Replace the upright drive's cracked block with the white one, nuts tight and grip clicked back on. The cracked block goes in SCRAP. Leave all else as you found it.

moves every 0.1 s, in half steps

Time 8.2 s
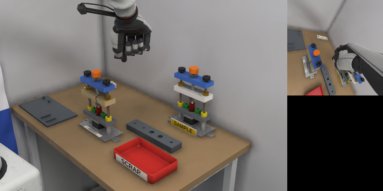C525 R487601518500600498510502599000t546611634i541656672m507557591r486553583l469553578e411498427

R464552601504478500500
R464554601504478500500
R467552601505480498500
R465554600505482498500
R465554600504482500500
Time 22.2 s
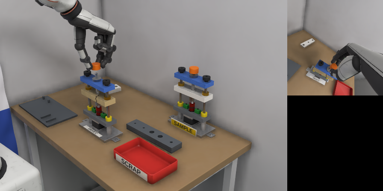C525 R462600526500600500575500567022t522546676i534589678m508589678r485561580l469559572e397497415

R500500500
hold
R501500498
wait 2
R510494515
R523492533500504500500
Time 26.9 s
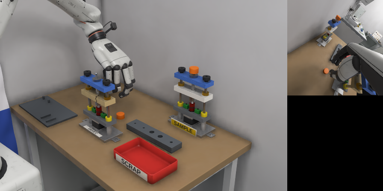C525 R479632551500600501572500430026t522544675i533591678m509591677r486557593l470556583e421525481

R497382496498508499500t499496501i501502500m500503501r500500501l500500501
R489398491499526502500
R478416486499548502500i500502501
R469442481497568501500
R464460478497582501500
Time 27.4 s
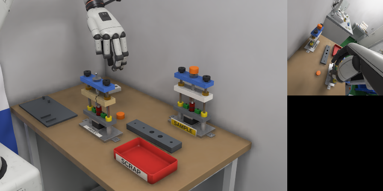C525 R476608549500600501552500414031t521540676i534593678m509593678r486557594l469556584e421524480

R462476477499588502500
R462482474499588502500
R460486473499588502500
R462486474499586502500
R463486475499580502500
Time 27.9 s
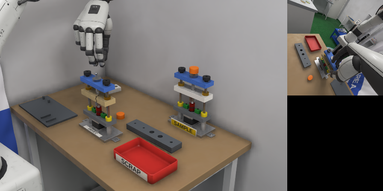C525 R465601543501600500466501406032t521540676i534593678m509593678r486557594l469556584e428529482

R465488476498574503500
R469490478500568504500
R472488480501564503500
R476492482502554501500
R479498484502546501500
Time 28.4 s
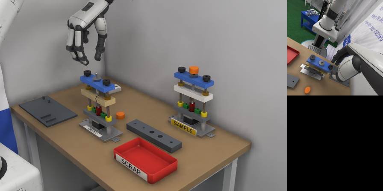C525 R457599538501600499419500442032t521540676i534593678m509593678r486557594l469556584e430522473

R485510490501530503500
R492518493501516503500
R497514496
R500504496502502501500
hold
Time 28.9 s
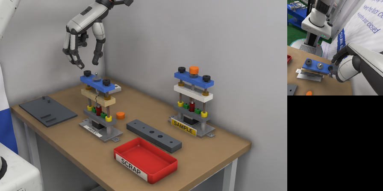C525 R454602537500600499411500455032t521540676i534593678m509593678r486557594l469556584e430519470

R499498497
hold
hold
R499512497
R498528499
R498538499
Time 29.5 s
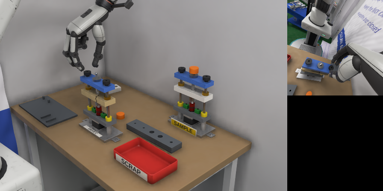C525 R454605537500600499411499455032t521540676i534593678m509593678r486557594l469556584e430520470

R501536498
R500528496
R499518497
R501508498
hold
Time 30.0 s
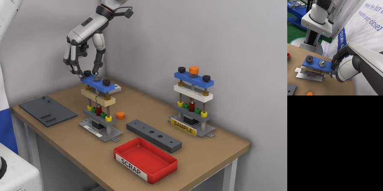C525 R454611537499600500411499455031t521540676i534593678m509592676r486557594l469556584e431521472

hold
R501496498m500501502
R501486498m500502503
hold
Rm499500500
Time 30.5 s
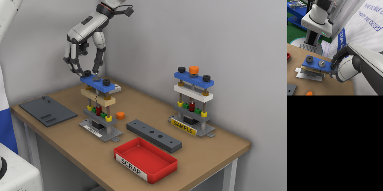C525 R454610537499600500411499455032t521540676i534593678m509594679r486557594l469556584e431521471

Rm500499499
hold
Rt500502500i500496499m500496499
Rt500508501i500494500m500494500
Rt500509500
Rt500504500i500496500m500495500
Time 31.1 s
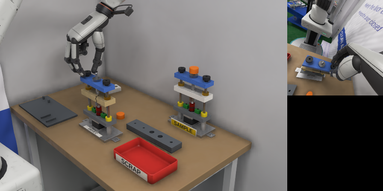C525 R454609537500600500411500455023t521544677i534589678m509589678r486557594l469556584e431520471

Rt500501499i500499499m500499499
Rt501507498i499496499m500496498r500500498l501500499
Rt501514496i499493498m500494497r500500496l501501496
Rt502517495i499491497m500492497r500500496
Rr500500496l501501496
Rt501516495i498491497m499493497r500500496l501501497
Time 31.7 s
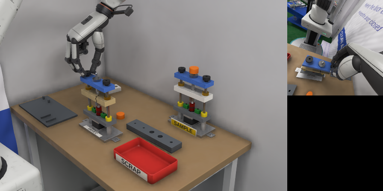C525 R454609537500600500411500455015t522549676i534586678m509585677r486557590l470557580e431521471

Rr500500496l501501497
Ri498491497m500493497r500501496l500501497
Rt502517494i498490497r500501496l500501497
Rt502517495r500501496l500501497
Rr500501496l500501497
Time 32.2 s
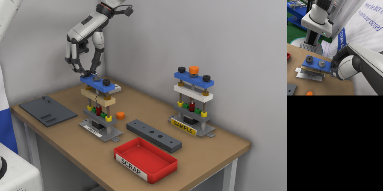C525 R454609537500600500411500455015t521550676i534586678m509585677r486558583l470558575e431521471

Rt501518494l500501497
R500496496i498489497m499493497r499502498
Rt502519494r499502498
Rm500492497
R499496497t502520493m500492497r500502499
Ri498489496
